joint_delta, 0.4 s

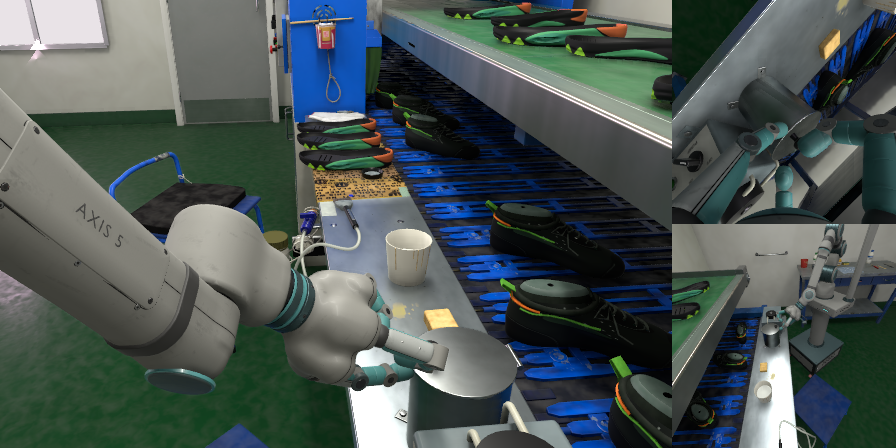R joints -15 -33 73 108 -114 24 138, 558 70 136, 71 -19 -68, 66 -17 73, 22, tips 0 -4 181, 25 15 132, -25 14 132. Camera 180 -257 559, 58 69 -44, 76 -65 -1

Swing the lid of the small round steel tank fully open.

R497502446529549496449498t500507496i500499500m501500500
